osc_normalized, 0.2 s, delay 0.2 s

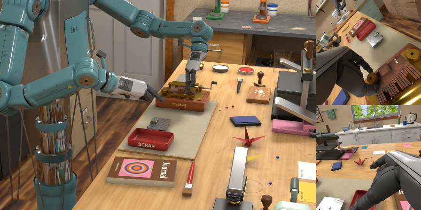R 438 -250 182, 15 74 -65, 99 -16 5, 72, tips 15 -12 123, 16 106 124, 6 44 75. L 513 139 92, 0 0 -100, -1 100 0, 17, tips 12 -24 125, 19 -68 126, 7 -44 72. Base. Camera 843 -1717 755, -22 90 -36, 97 25 2

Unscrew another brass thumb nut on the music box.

[0.000, 0.000, 0.000, 0.000, 0.000, 0.000, -0.49, 0.000, 0.000, 0.000, 0.000, 0.000, 0.000, 0.000, 0.000, 0.000, 0.000, 0.000, 0.000, 0.000, 0.000, 0.000, 1.00, 0.035, -0.036, -0.004, -0.030, 0.041, -0.011, 0.000, 0.000, 0.000, 0.000, 0.000, 0.000]
